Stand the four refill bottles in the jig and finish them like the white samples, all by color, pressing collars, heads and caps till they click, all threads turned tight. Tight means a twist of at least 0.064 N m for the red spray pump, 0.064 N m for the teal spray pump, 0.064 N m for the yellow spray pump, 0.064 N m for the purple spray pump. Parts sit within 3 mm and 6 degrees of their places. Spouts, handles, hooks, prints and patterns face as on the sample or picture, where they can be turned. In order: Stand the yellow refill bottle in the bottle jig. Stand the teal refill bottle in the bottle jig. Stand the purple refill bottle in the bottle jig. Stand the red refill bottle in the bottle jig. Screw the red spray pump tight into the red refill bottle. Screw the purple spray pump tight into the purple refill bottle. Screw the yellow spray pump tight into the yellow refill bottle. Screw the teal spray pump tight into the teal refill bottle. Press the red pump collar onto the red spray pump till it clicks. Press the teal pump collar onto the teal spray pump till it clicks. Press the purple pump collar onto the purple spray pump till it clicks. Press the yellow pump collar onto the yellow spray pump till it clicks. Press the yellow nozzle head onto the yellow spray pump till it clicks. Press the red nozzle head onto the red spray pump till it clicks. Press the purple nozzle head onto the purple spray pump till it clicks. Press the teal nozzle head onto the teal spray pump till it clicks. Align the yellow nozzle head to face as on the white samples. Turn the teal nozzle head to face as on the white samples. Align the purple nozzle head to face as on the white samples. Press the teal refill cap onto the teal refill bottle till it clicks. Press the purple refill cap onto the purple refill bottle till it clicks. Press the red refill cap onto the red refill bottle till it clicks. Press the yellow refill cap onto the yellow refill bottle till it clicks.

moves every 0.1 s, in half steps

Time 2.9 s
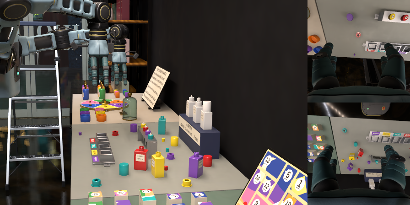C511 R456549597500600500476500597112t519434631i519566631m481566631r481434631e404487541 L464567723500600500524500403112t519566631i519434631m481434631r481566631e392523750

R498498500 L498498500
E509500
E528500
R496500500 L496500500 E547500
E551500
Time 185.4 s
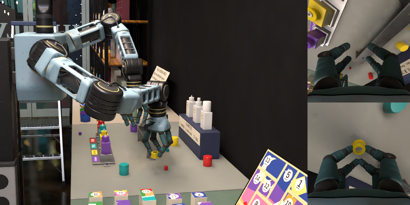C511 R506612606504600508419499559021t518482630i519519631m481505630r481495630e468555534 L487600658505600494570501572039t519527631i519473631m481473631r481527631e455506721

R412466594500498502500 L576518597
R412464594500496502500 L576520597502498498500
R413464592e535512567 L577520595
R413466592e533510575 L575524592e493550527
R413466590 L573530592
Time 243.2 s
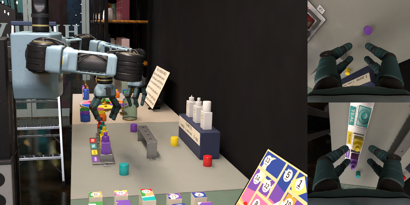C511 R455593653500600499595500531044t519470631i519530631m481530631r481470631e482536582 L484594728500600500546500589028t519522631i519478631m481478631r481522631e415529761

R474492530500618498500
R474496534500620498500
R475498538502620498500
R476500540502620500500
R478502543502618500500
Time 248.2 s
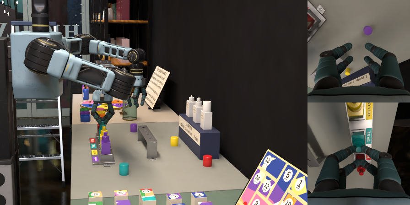C511 R451603677500600500400500495007t519488630i519511631m481509629r481499628e473554604 L484594728500600500546500589028t519522631i519478631m481478631r481522631e415529761

R509500497500574498500
R509500496500568500500
R509498496500562500500
R507498495500556500500
R505498495500548500500
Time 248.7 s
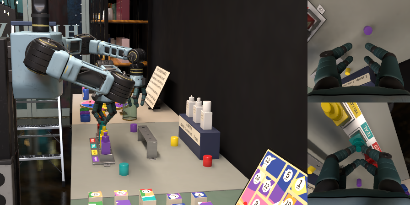C511 R453603677500600500410501544007t519488630i519511631m481509629r481499628e472556604 L484594728500600500546500589028t519522631i519478631m481478631r481522631e415529761

R503500494500542500500
R503500494500534500500
R503498494500528500500
R501498496500518500500
R501498496500512500500
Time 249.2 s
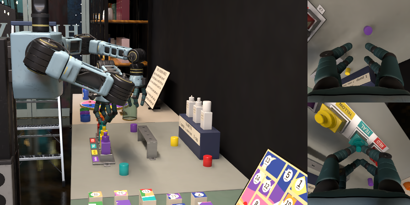C511 R454603676500600499422500562007t519488630i519511631m481509629r481499628e472558603 L484594728500600500546500589028t519522631i519478631m481478631r481522631e415529761

hold
hold
hold
R496498497500502498500t500514493i500476487m500481490r500517489 Lt500507500i500494500m500494500r500506500
Rt500505498i500491497m500493497r500506497 L499498496500502500500t500508500i500492500m500492500r500508500
Rt500499500i500501500m500501500r500499500 L498498498500500500500
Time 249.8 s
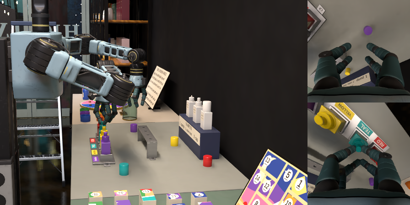C511 R454603676501600499424501565008t519488630i519512631m481509629r481498628e472558603 L484594728500600500547501588037t519527631i519474631m481474631r481526631e415529761

R498498498t500497500i500503500m500503500r500497500
R498496498t500495500i500505500m500505500r500495500
R501490496500498500500t500491500i500509499m500508500r500485501
R506476489i500508500m500508502r500484502
R516464477t500496501i500505500m500507502r500487502 L497498493502504500500
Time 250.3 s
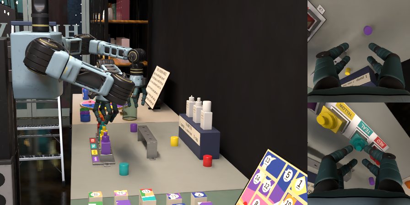C511 R454601676501600499423501564025t519478630i519520631m481517630r481486630e472557603 L484594728500600499546501589044t519530631i519470631m481470631r481530631e415529761

R535464452r500492501e527476452 L492498476502524500500
R556472427r500496501e534468423 L486498455500552500500
R569480409m500502500e532472404 L478496431500582500500
R574486404e523480398 L471496415500606500500
R574490404500500502500 L466496410500618500500
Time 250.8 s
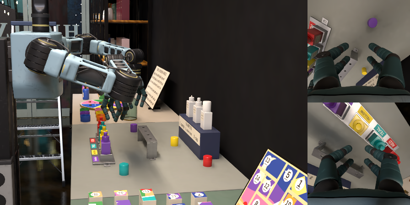C511 R466596661501600500423501564028t519478631i519522631m481522631r481479631e478552586 L481594718500600500580500560044t519530631i519470631m481470631r481530631e418529760

R574492404 L461496412500622500500
R574494406500500500500 L460496416500622500500
R574494406 L462498418500622500500e531496485
R574494406 L464498420500622502500e538494481
R576494404 L463496424500622502500e538494479
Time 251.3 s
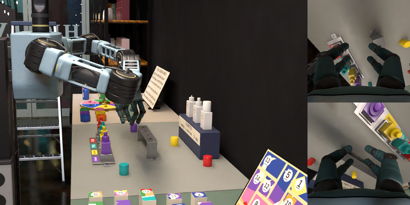C511 R483594640500600501423500564028t519478631i519522631m481522631r481478631e478549564 L473593699500600501596500471044t519530631i519470631m481470631r481530631e424528757

R574494404 L464496428500622502500e536496480
R574494404 L466498431498622502500e537498478
R574494406 L469498433498622502500e539500475
R574494406 L473498436498624500500e540500471
R574496406 L477496439498624500500e540496469
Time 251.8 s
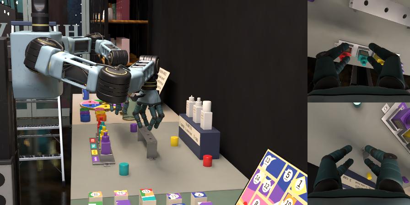C511 R500593619500600501423500564028t519478631i519522631m481522631r481478631e472545548 L466593684500600501532501405044t519530631i519470631m481470631r481530631e433528752

R571498409 L479496439500622500500
R561502424 L483496438500622500500
R545506441 L487498439500622500500
R525506466 L489498437498622502500
L491498435498622502500
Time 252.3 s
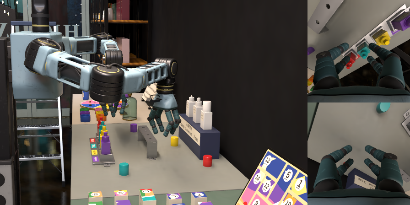C511 R513594603500600501423500564028t519478631i519522631m481522631r481478631e469544541 L463592670500600501442501419044t519530631i519470631m481470631r481530631e443527743

L494498432498622500500e545496445
L496498430498624500500e543494441
L499498427500624500500e545494433
L500498423500622500500
L501500419498622500500
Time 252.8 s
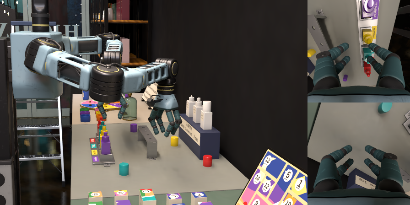C511 R513594603500600500423500564028t519478631i519522631m481522631r481478631e468543541 L462592654500600501400500500044t519530631i519470631m481470631r481530631e453526728

L497506416498622500500
L495510414498622500500
L495514416498620500500
L496520432498602500500
L496524453498580500500
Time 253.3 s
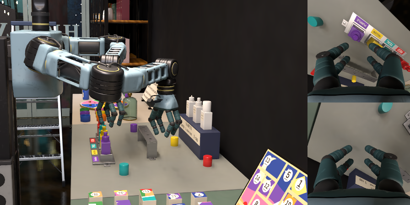C511 R513594603500600500423500564028t519478631i519522631m481522631r481478631e468543541 L462595635499600500438499579044t519530631i519470631m481470631r481530631e459528711

L496518475498548500500
L497510491
hold
hold
hold
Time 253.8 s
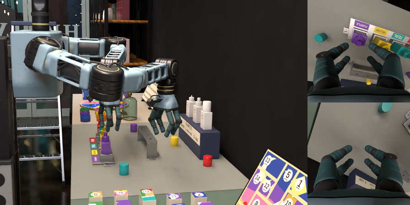C511 R513594603500600500423500564028t519478631i519522631m481522631r481478631e468543541 L462597632499600500456500590044t519530631i519470631m481470631r481530631e460530707

hold
hold
L497498504
R497500506 L497500508
hold
hold
R498498502
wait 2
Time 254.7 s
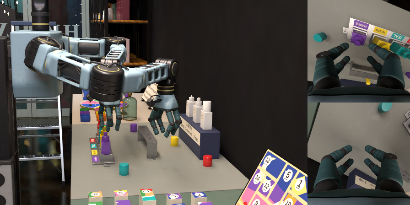C511 R513594603500600500423500564028t519478631i519522631m481522631r481478631e469543541 L462597632499600500456500590044t519530631i519470631m481470631r481530631e460530708

L498506502t500495500i500505500m500505500r500495500
L498512502
L500518502500500498500m500505500r500495500
L500520500t500496500i500505500m500505500r500495500
L500520500t500496500i500505500m500505500r500495500
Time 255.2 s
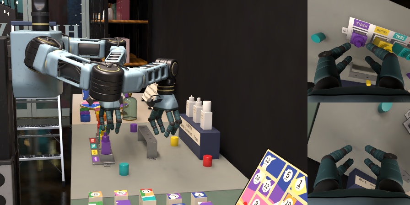C511 R513594603500600500423500564028t519478631i519522631m481522631r481478631e469543541 L462601632500600500456500590032t519524631i519476631m481476631r481524631e460531707

L498520500t500496500i500505500m500505500r500495500
Lt500496500i500505500m500505500r500495500
L498506502t500496500i500505500m500505500r500495500
Lt500496500i500504500m500505500r500495500
Lt500496500i500504500m500505500r500495500
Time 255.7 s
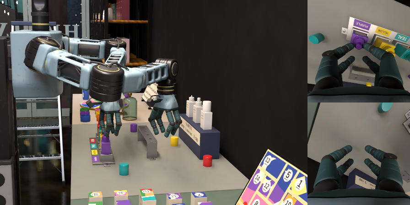C511 R513594603500600500423500564028t519478631i519522631m481522631r481478631e469543541 L463603632500600500456500590019t519518631i519482631m481483631r481517631e460532707

Lt500496500i500504500m500505500r500495500
Lt500496500i500504500m500505500r500495500
Lt500496500i500504500m500505500r500495500
Lt500496500i500504500m500505500r500495500
Lt500501500i500500501m500505500r500495500
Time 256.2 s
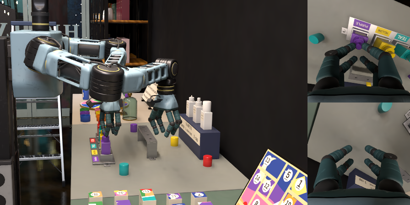C511 R513594603500600500423500564028t519478631i519522631m481522631r481478631e469543541 L462603632500600500456500590011t519513631i519486631m481490631r481510631e460532707

Lm500505500r500495500
Lm500505500r500495500
L498500502500502500500t500492498i500511496m500508496r500492496
L498500500500512500500t500485494i500522489m500518489r500481489
L498498500500522500500t500479490i500531482m500527481r500472481
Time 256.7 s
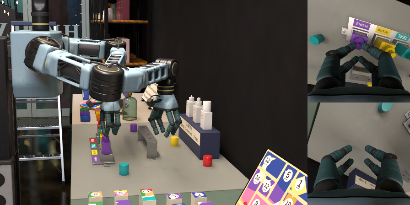C511 R513594603500600500423500564028t519478631i519522631m481522631r481478631e469543541 L463603632500600500460500592008t519512631i519488631m481494630r481505630e460532707

L498498498500522500500t500480489i500531481m500527481r500473481
R498498502 L498498500500518500500
Lt500481490m500526482
L498498502t499483492i500528484m500523485r500476484
Lt499489496i500519491m500515492r500485491
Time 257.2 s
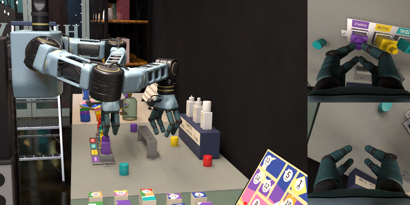C511 R513594603500600500423500564028t519478631i519522631m481522631r481478631e469543541 L463603632500600500469500595007t519511630i519488631m481495630r481505630e460532706

Lt500492497i500515493m500511494r500488494
Lr500488494
L498498502500502498500
L498498500500510500500
L498498498500520500500
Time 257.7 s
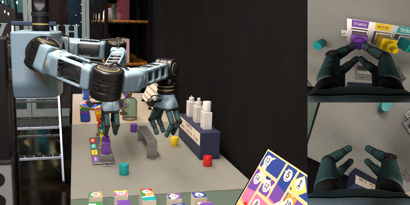C511 R513594603500600500423500564028t519478631i519522631m481522631r481478631e469543541 L463603632500600500472500596008t519512630i519488631m481494630r481505630e460532706

L498500498500520500500
L498500500498516500500
L498498502498510500500
L498498502
hold
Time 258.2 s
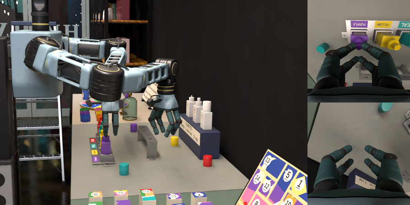C511 R513594603500600500423500564028t519478631i519522631m481522631r481478631e469543541 L463603631500600500482500598008t519512630i519488631m481494630r481505630e460532706

hold
R498498502500502500500t500488500i500512500m500512500r500488500 Lt500495498i500508497m500506497r500494497
Rt500485500i500516500m500515500r500484500 L498498502500502500500t500499500i500499500m500499500r500499500
Lt500502500i500498500m500498500r500502500
L498498502500500500500t500504500i500496500m500496500r500504500
Ri500503500 L498496502t500511500i500491499m500487500r500515500
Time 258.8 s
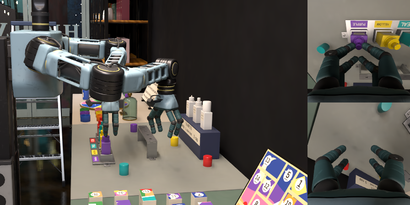C511 R513594603500600500424500565056t519463631i519536631m481536631r481464631e469543541 L463603631500600500482500598013t519515631i519485631m481491630r481507631e460532706

R494500501 L498490502500498498500t499523500i500479500m500475501r500526501
R478510498502498498500 L497468506500494498500i500480500m500475501r500526501
R456522494503498496500 L499448516501488496500m500482500
R432536492505500497500 L505444550503476494500r500510499
R415546489505500497500 L511454585503466492500
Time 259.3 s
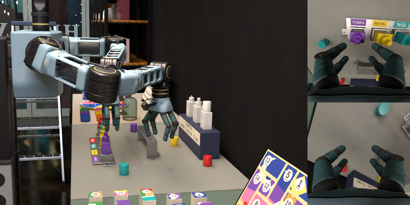C511 R508598602502600502423500564058t519463631i519537631m481537631r481463631e465544537 L464596634502600500475500597057t519537631i519464631m481465631r481535632e460528709

R406552489505500497500 L516478613503458494500m500498500
R402554490505500497500 L518498623503456494500r500501500
R404556489505500497500 L520514626505456495500
R409556487505500497500 L518522625505458495500
R425552488 L516526623505458497500
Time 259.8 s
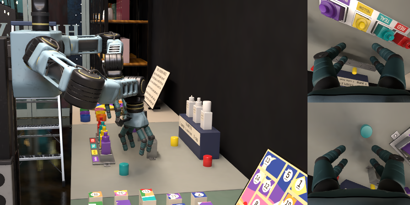C511 R487610600505600506424501564058t519463631i519537631m481537631r481463631e454546527 L468595660506600504446500584058t519537631i519463631m481463631r481537631e451525732

R445542492 L516526623502456498500
R468526498 L518528625502456500500
L518528625502456500500
R496502501 L518528623502456500500
L517526621502456500500
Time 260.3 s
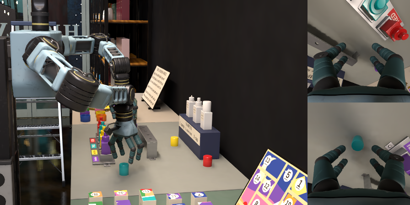C511 R480616599505600506423500564058t519463631i519537631m481537631r481463631e451547525 L472601687505600506421500562058t519537631i519463631m481463631r481537631e435528750

L517526621502456500500
L517526621502458500500
L517528621502458500500
L517528619502458500500e451500526
L515526619502456498500
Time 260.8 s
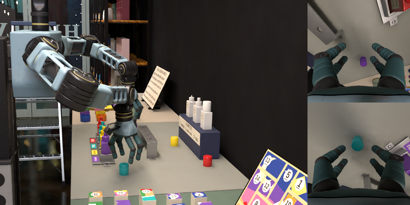C511 R480616599505600506423500564058t519463631i519537631m481537631r481463631e451547525 L476607714502600508405499533058t519537631i519463631m481463631r481537631e421530758

L517526617500456498500
L515528617500458498500
L514530612502460500500
L511528594502464500500
L509526571502472498500
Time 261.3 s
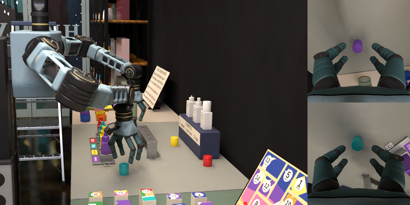C511 R480616599505600506423500564058t519463631i519537631m481537631r481463631e451547525 L480614739499600508400499501058t519537631i519463631m481463631r481537631e414531761

L505516540502482498500
hold
hold
hold
hold
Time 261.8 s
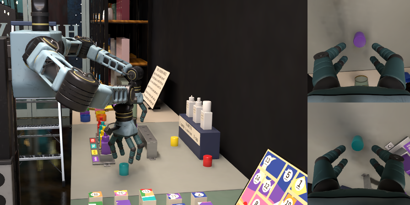C511 R480616599505600506423500564058t519463631i519537631m481537631r481463631e451547525 L481616744499600509400499493058t519537631i519463631m481463631r481537631e414532761

hold
L500500498
R498500498 L501500496
hold
hold
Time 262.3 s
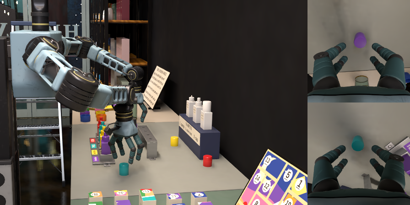C511 R480616599505600506423500564058t519463631i519537631m481537631r481463631e451547525 L481616744499600509400500493058t519537631i519463631m481463631r481537631e414532761

hold
R502508500t500505500i500495500m500495500r500505500
R504518501
R504528501t500505500i500495500m500495500r500505500
R502532500t500505500i500495500m500495500r500505500
R500528500t500505500i500495500m500495500r500505500
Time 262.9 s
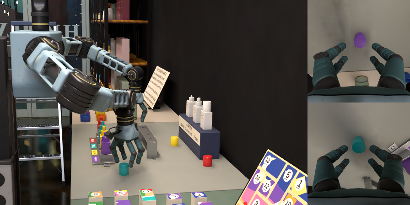C511 R481620599505600506423500564047t519469631i519532631m481532631r481468631e451549526 L481616744499600509400500493058t519537631i519463631m481463631r481537631e414532761

R500520500t500505500i500495500m500495500r500505500
R498512500t500505500i500495500m500495500r500505500
R498508500t500505500i500495500m500495500r500505500
Rt500505500i500495500m500495500r500505500
Rt500505500i500495500m500495500r500505500
